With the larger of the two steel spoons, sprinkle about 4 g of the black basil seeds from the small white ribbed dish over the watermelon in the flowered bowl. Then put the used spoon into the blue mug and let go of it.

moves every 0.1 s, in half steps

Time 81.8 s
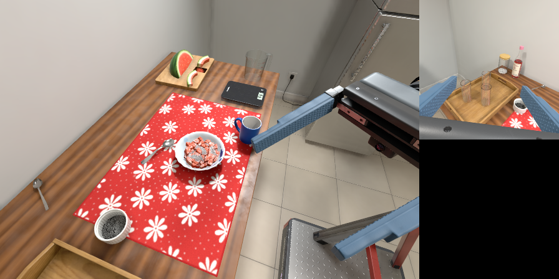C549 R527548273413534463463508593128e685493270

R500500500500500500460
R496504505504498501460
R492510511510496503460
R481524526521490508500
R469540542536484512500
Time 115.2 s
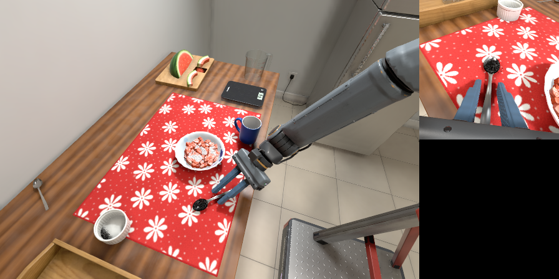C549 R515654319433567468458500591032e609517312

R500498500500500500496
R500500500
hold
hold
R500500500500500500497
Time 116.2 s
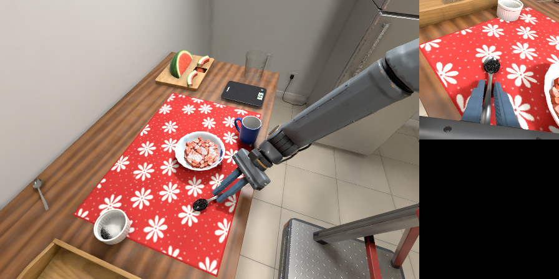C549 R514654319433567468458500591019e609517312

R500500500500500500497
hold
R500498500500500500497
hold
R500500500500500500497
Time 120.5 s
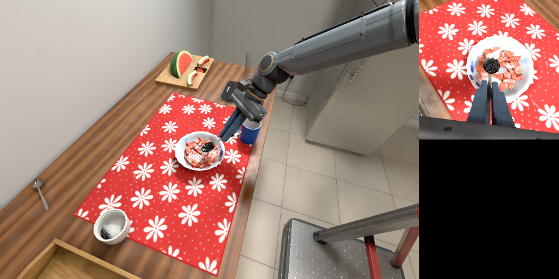C549 R520631364454586478457501590009e619515321

R505486496514500468500
R510484500517500468500
R514486511514500471500
R519488522512500477500
R517494535509500482500
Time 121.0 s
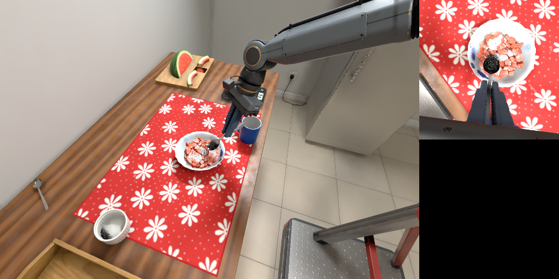C549 R524627367476596489458500591009e616514316

R506494542506500485500
R488494546505500486500
R472494541507500488500
R456496529507500488500
R446494515506500489500
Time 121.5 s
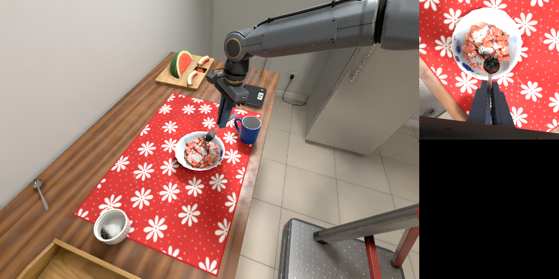C549 R517625377488599494458500591009e608523321

R441494496506500489500
R446494479507500488500
R456496462507500488500
R471494451506500489500
R489494444506500489500
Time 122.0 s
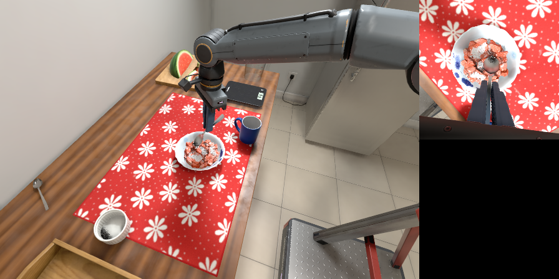C549 R506624369498600499458500591009e597531318

R504494448507500488500
R522492457506498485500
R530492470506498485500
R526490489510500480500
R516488502512500474500
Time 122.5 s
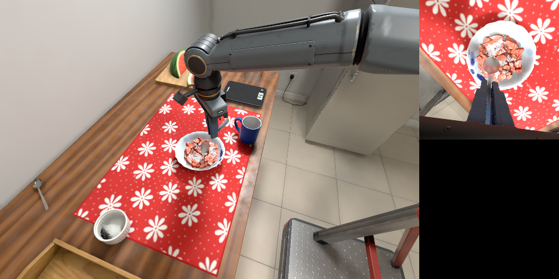C549 R512622361513599507457499590009e595529311

R508488513511500471500
R505480516511500476500
R508474516508500483500
R517466518504500491500
R538464526
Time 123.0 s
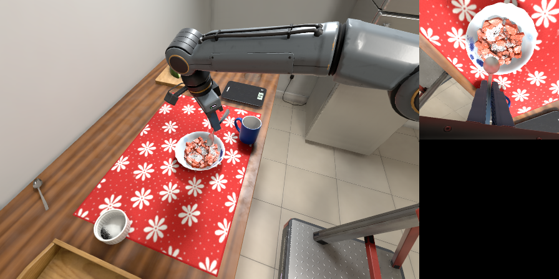C549 R515615365528595513457500591009e589537312

R558464536499500502500
R575466546498500503500
R583468552498500506500
R586472552498500506500
R587476550496500505500
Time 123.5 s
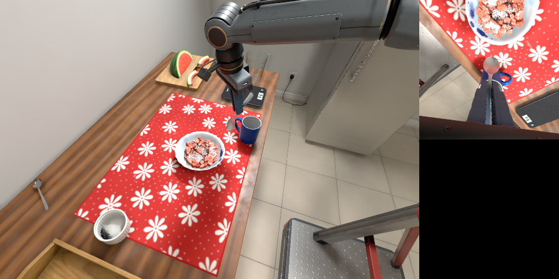C549 R535608378524596512457500590009e603522314

R585488550498500503500
R583496549
R579502548499500502500
R571506542
R553502532
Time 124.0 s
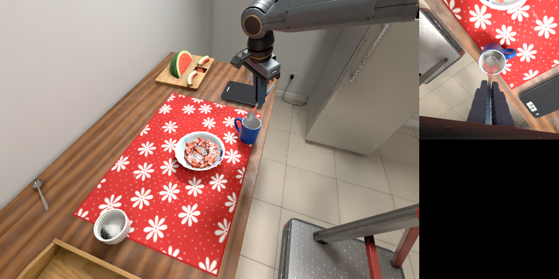C549 R555607390522597510457500590009e616514317

R533502519
R516500509500500500500
hold
hold
hold
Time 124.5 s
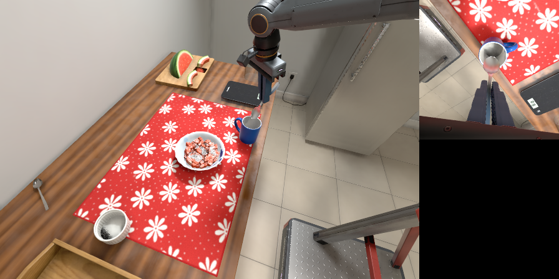C549 R558608392522597510457500590009e619513318

R500500500
hold
hold
hold
hold
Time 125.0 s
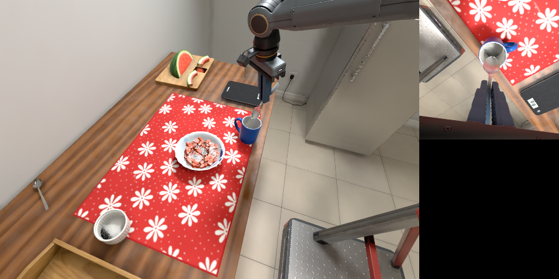C549 R558608392522597510457500590009e619513318

R496512499501500498500
R491526498502500497500
R485546496502500494500
R484558495503500492500
R483570492
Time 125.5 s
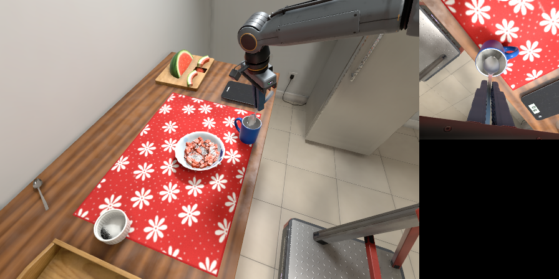C549 R555618391526596512457501590009e614517319

R488568493502500497500
R491560496
R492550497
R495538496
R497532498
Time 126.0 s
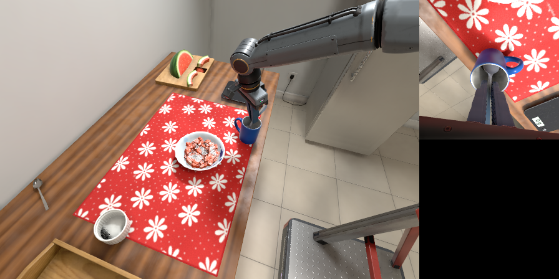C549 R553632390527595512457500591009e609522321

R497522498
R498514499
R498508499
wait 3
R500498500500500500513
hold
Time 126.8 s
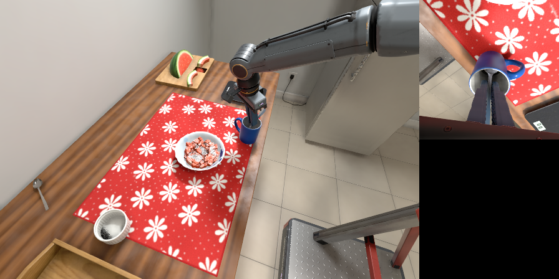C549 R552634390527595513457500591009e608523322

hold
hold
hold
hold
R497496500
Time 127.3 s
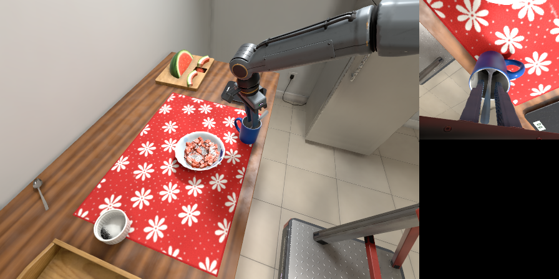C549 R552634390527595513457500591022e608523322

R496486499
R492472497
R488454493
R485438494498500506500
R485424494495500514500
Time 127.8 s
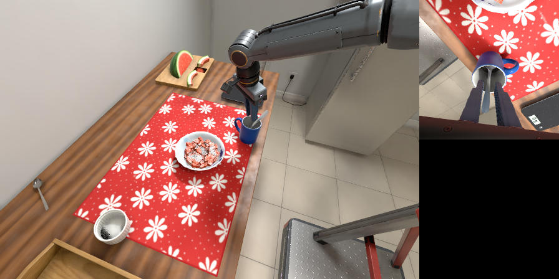C549 R549623389524596512457500590022e609521320

R488414496489500522538
R486406495486500529500
R491412496487500528500
R492434497489500522500
R494464498493500512500
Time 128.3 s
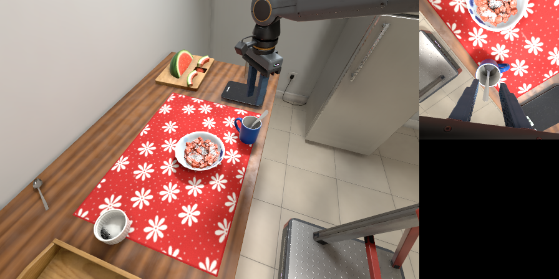C549 R547603387504600502457500590052e620512317

R498484499
R498496499499502502500
hold
R500500500
hold
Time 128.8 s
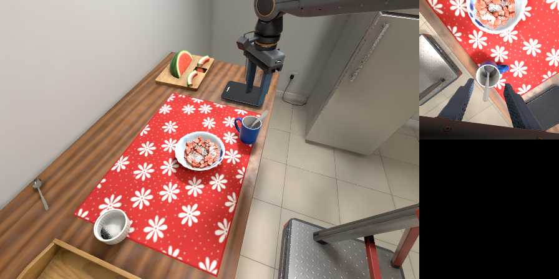C549 R547602387502600501458500591060e621512317

hold
hold
hold
hold
hold
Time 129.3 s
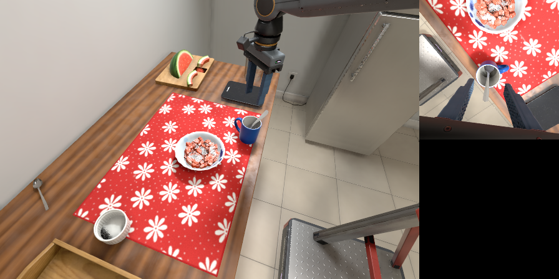C549 R547602387502600501458500591060e621512317

done
